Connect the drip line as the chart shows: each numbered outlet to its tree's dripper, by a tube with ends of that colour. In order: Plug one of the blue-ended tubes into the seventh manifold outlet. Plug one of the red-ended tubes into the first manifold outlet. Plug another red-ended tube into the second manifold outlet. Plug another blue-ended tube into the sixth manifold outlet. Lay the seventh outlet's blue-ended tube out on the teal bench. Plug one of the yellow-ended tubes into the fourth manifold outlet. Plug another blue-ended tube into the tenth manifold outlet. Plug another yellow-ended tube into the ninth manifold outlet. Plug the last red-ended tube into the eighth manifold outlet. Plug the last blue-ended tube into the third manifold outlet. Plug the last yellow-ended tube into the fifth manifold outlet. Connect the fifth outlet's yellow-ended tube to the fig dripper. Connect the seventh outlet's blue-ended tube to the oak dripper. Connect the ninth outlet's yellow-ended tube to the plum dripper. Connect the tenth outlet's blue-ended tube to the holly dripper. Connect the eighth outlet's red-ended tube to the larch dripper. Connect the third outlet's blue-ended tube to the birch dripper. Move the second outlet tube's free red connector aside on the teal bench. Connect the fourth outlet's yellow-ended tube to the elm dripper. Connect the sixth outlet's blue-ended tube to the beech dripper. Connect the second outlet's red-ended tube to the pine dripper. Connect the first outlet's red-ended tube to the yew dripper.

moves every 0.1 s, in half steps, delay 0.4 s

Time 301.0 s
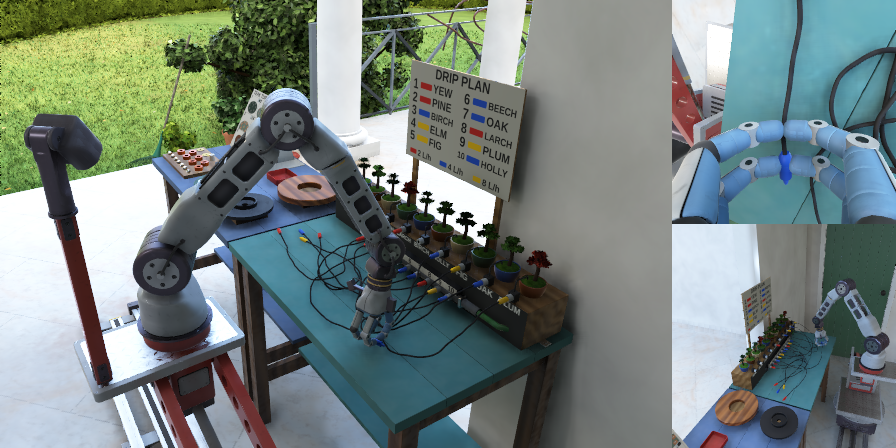C527 R519718525487598485564520574000t519493631i518507631m482512630r482489629e472580530

R520444565506464498500
R520456575506464498500
R522468581506464498500
R525482588506464501500
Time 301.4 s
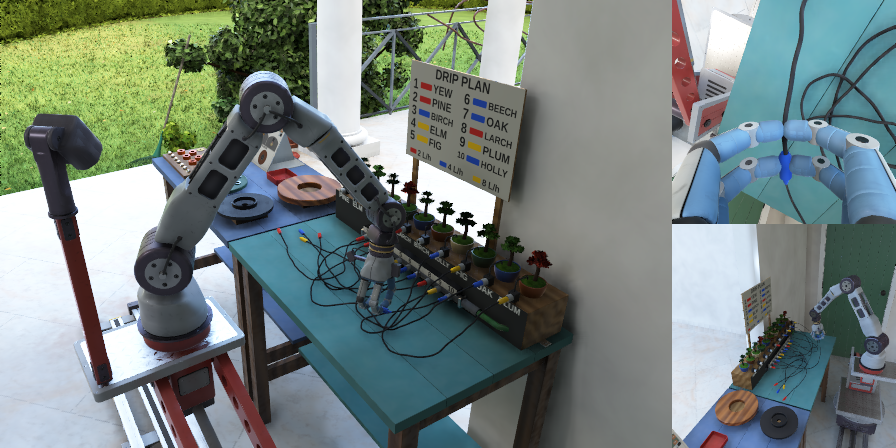C527 R522701534492599485548517586000t519493631i518507631m482512630r482489629e462573533

R529492593506464501500
R530498597507464500500
R527500594507464500500
R525502588507464500500
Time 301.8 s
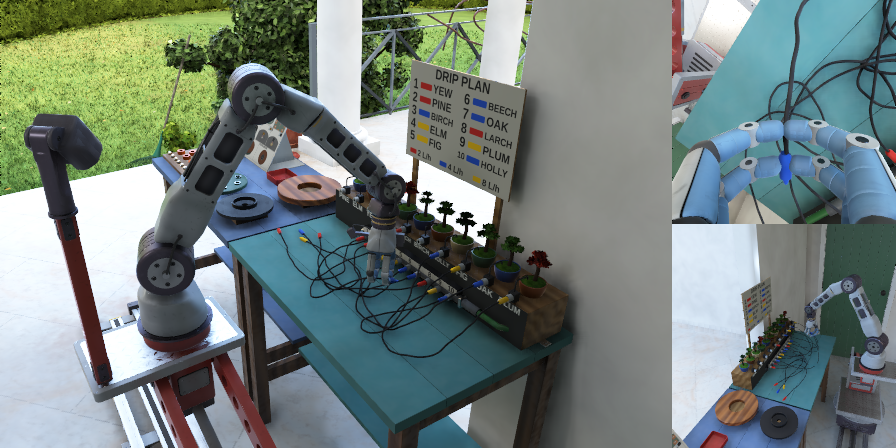C527 R527691549498599487523513596000t519493631i518507631m482512630r482489629e457571539

R525504581507462500500
R522506573506462501500
R520506565506464501500
R518508559507464502500
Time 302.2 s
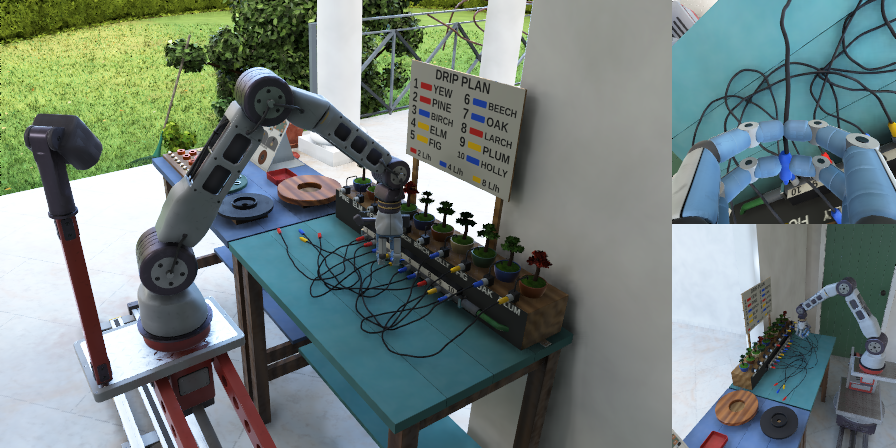C527 R534690570500600491497509600000t519493631i518507631m482512630r482489629e461575547

R518508554507466502500
R524514549506470501500
R529518543504478502500
R530520530503488500500
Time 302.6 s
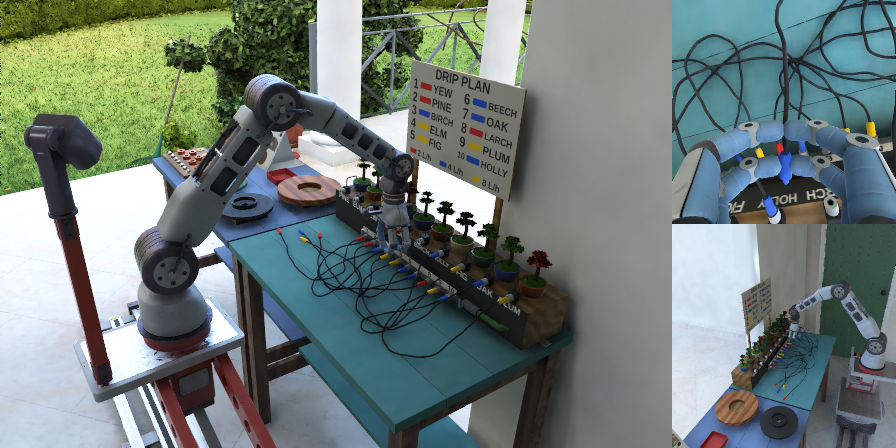C527 R539691586501600495470505595000t519493631i518507631m482512630r482489629e465580554

R523516518
R513508508
hold
hold
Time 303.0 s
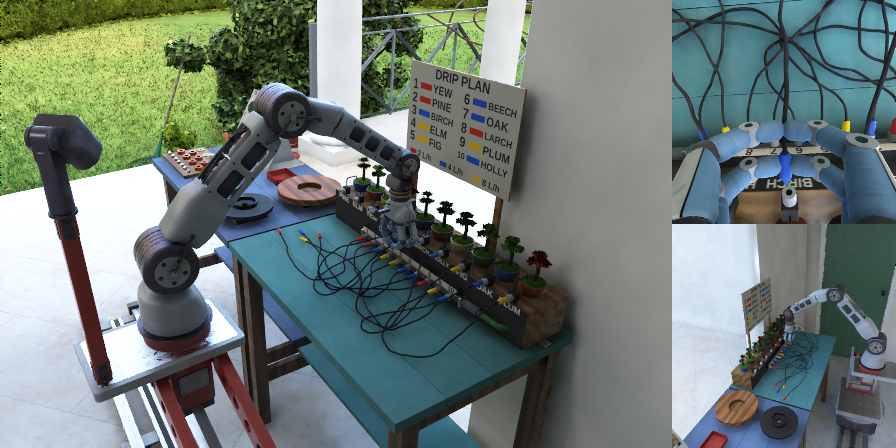C527 R544694596500600499450501586000t519493631i518507631m482512630r482489629e470586559

hold
R506504501
R511508504
R515508507
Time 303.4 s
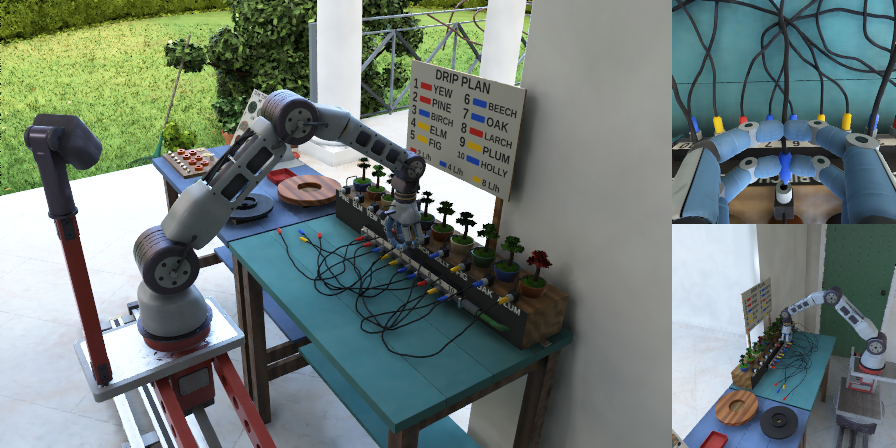C527 R547696599500600500448500586000t519493631i518507631m482512630r482489629e473589561

R515504507
R512504506
R509504506
hold
hold
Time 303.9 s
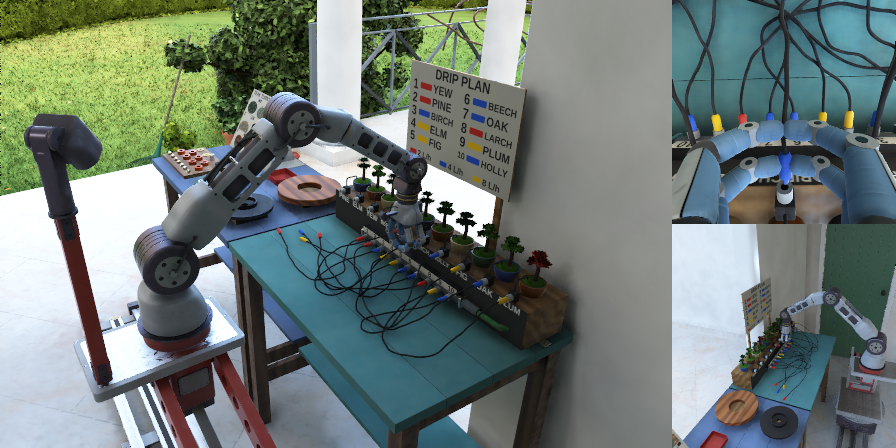C527 R549697599500600500448500586000t519493631i518507631m482512630r482489629e474591561

hold
R502500503
R506498505
R510498507
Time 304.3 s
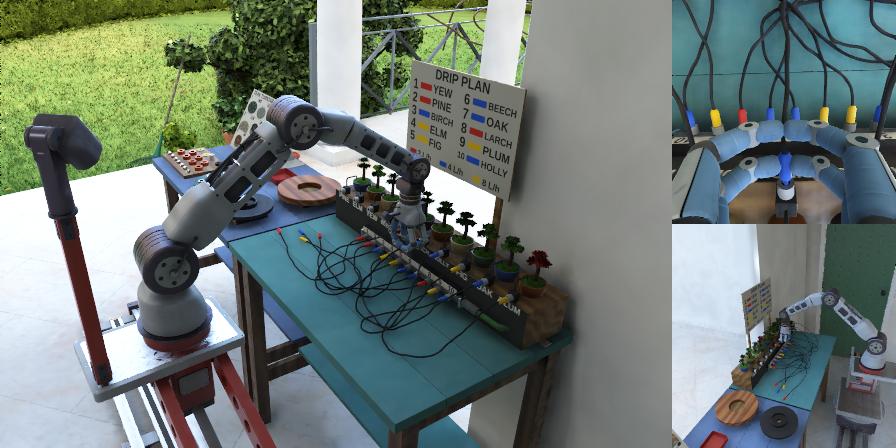C527 R551698600500600500448500586000t519493631i518507631m482511630r482489629e475593562

R512498509
R513498511
R512498509
hold
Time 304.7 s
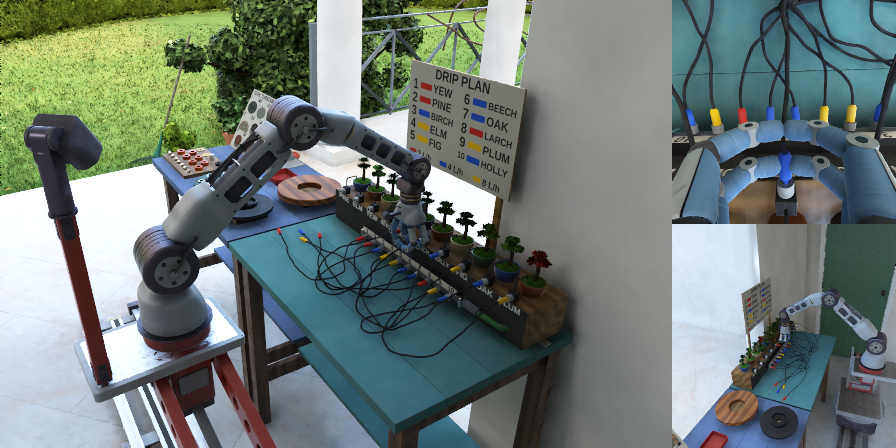C527 R551698600500600500448500586000t519493631i518507631m482511630r482489629e475593562

R506498505
hold
R505498504
R501498502
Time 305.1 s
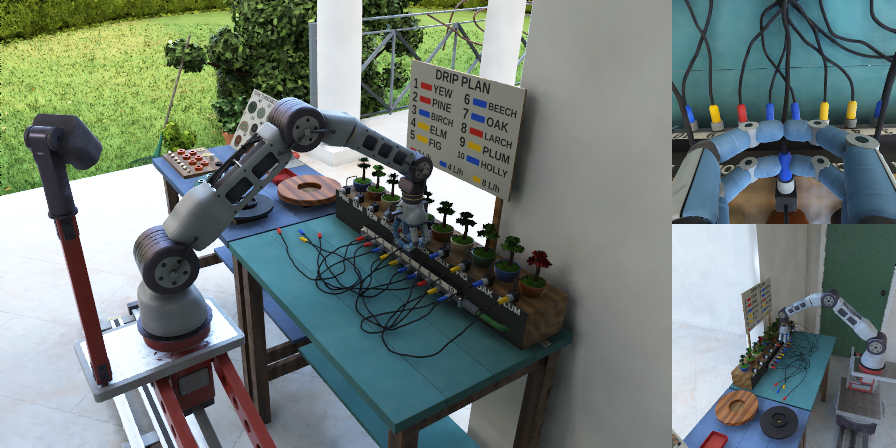C527 R552698601500600500448500586000t519493631i518507631m482511630r482489629e476594562

R497498500
hold
Rr500522485
R497500500
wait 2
